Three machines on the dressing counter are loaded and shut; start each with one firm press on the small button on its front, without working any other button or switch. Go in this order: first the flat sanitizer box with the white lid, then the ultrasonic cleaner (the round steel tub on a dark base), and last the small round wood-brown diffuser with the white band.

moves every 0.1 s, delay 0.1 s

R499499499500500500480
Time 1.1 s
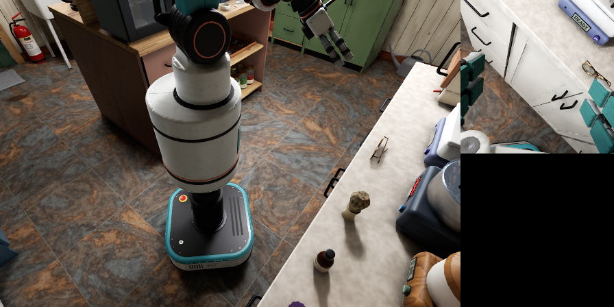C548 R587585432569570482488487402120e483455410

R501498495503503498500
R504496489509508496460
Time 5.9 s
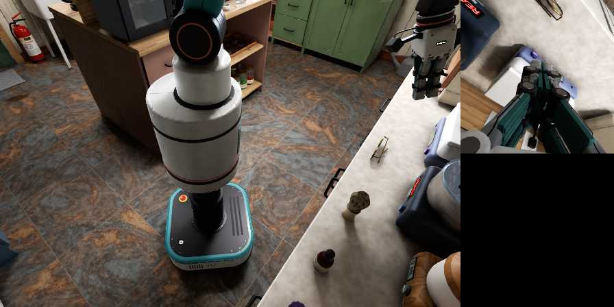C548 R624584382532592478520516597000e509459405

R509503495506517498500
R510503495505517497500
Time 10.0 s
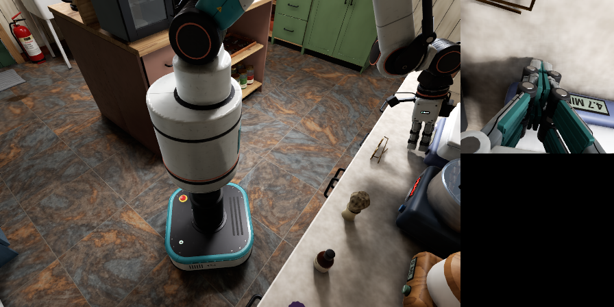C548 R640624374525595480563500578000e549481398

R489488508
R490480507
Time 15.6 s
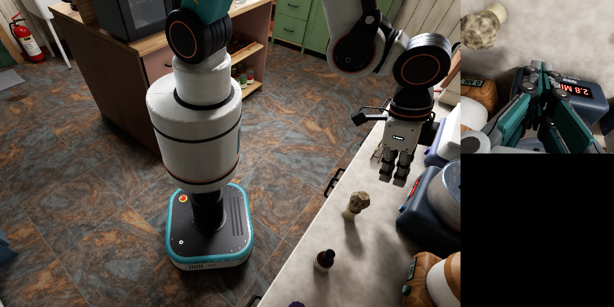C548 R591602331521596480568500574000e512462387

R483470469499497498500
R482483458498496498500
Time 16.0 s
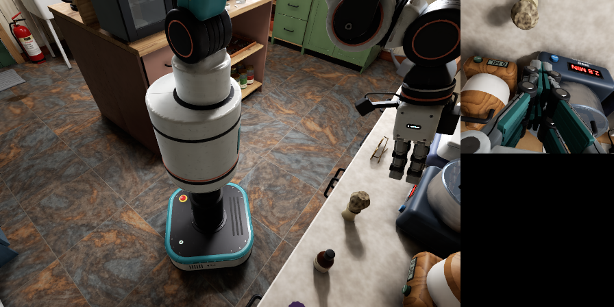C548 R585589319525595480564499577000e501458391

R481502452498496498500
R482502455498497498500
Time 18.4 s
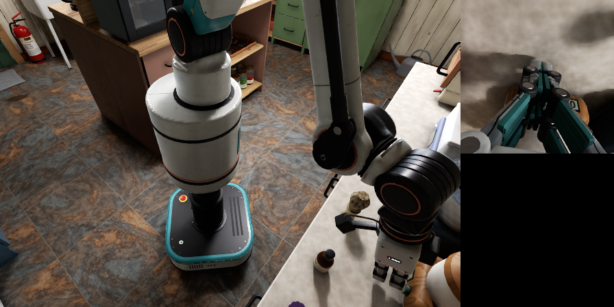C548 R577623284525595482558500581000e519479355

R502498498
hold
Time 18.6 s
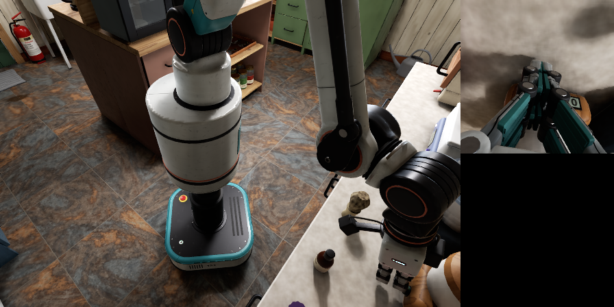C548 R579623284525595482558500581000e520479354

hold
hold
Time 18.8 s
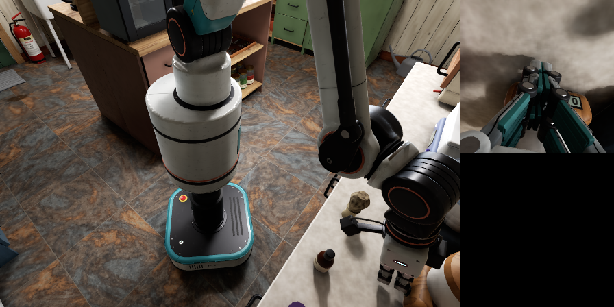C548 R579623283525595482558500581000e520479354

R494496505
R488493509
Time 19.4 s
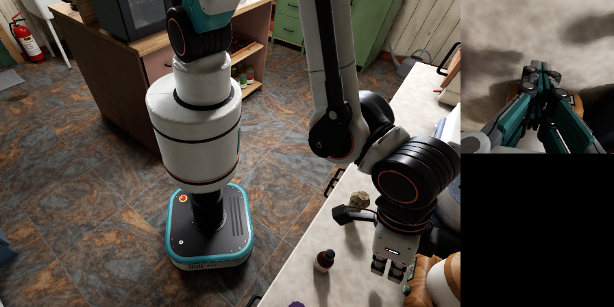C548 R575617286525595482558500581000e515474359

R491449506499500499540
R489447507499500499540
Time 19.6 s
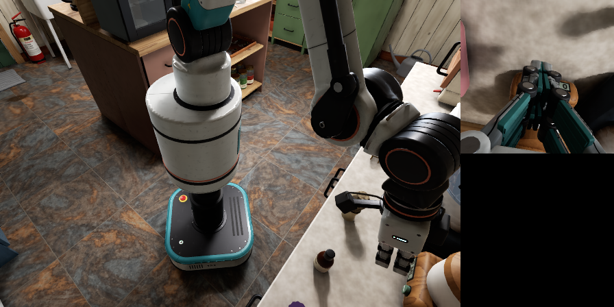C548 R573607287525595482558500581000e510469366

R484450511499500498540
R478454516499500498540
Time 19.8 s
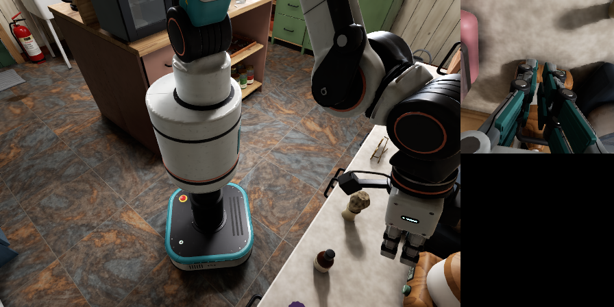C548 R572598288526595482558500581009e504463374

R473460520499500499540
R472466522499500499540
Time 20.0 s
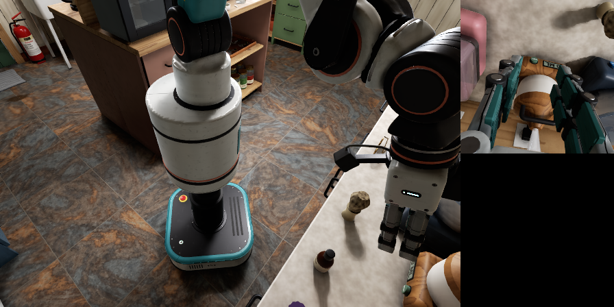C548 R566585292527594481558500581053e497459384

R476475518499500499540
R482483513500500499526
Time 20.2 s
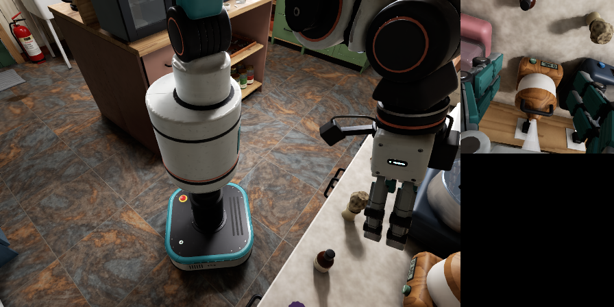C548 R560578297528594480558500581094e490456393

R491491506500500500500
hold
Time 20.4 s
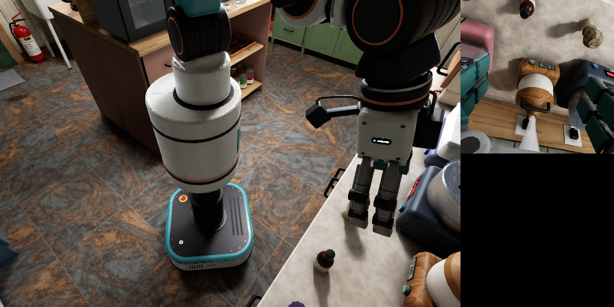C548 R556574300528594480558500581120e487455399

hold
hold
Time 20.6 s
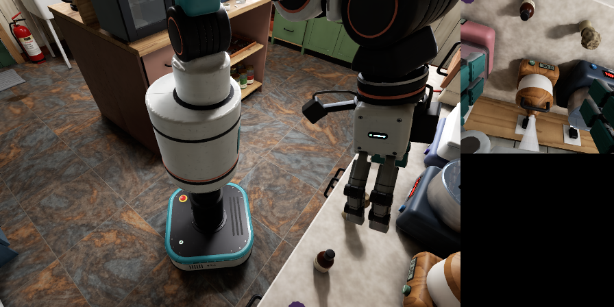C548 R556573300528594480558500581120e486455399

hold
hold
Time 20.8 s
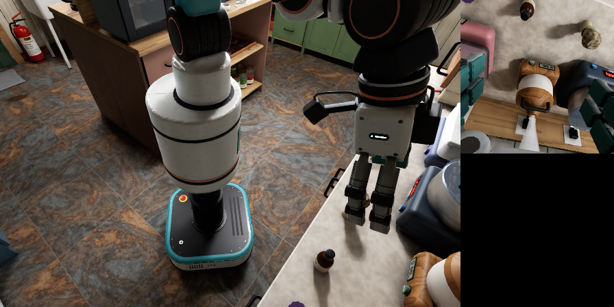C548 R556573300528594480558500581120e486455399

hold
hold
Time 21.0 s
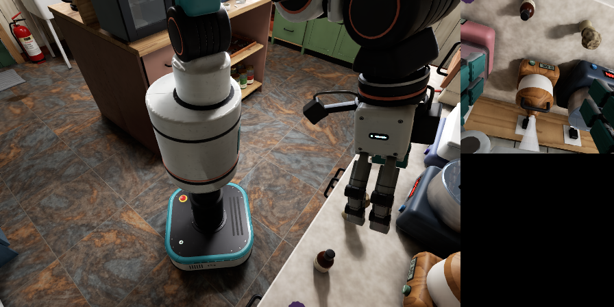C548 R556573300528594480558500581120e486455399

hold
hold
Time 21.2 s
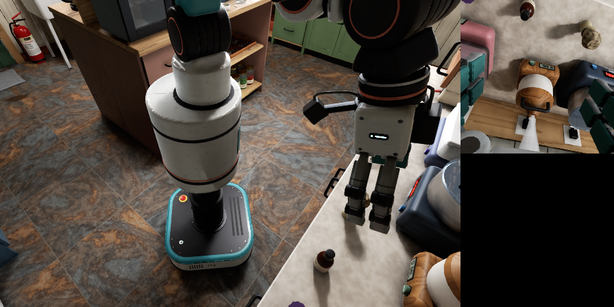C548 R556573300528594480558500581120e486455399

hold
hold
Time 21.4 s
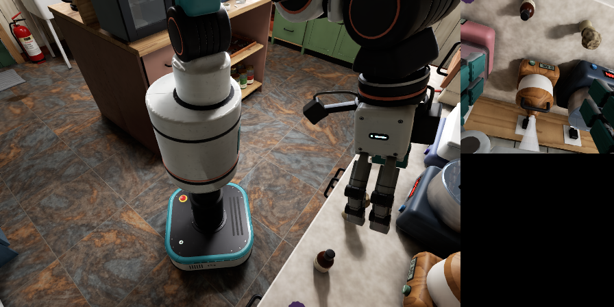C548 R556573300528594480558500581120e486455399

hold
hold
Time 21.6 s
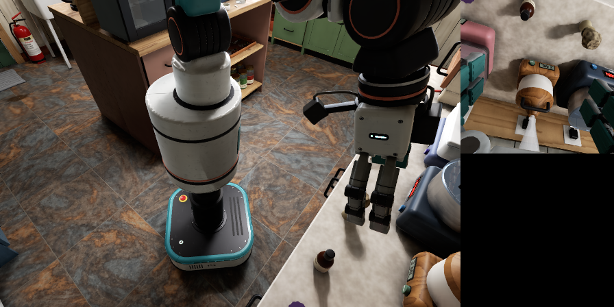C548 R556573300528594480558500581120e486455399

hold
hold
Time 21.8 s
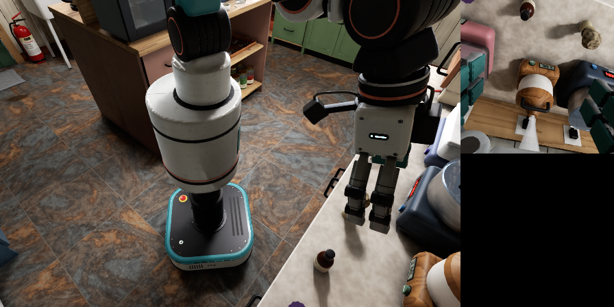C548 R556573300528594480558500581120e486455399

hold
hold
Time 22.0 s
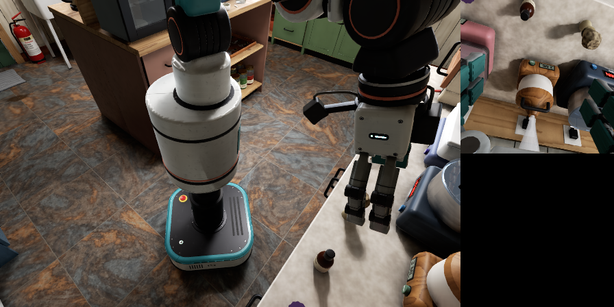C548 R556573300528594480558500581120e486455399

done
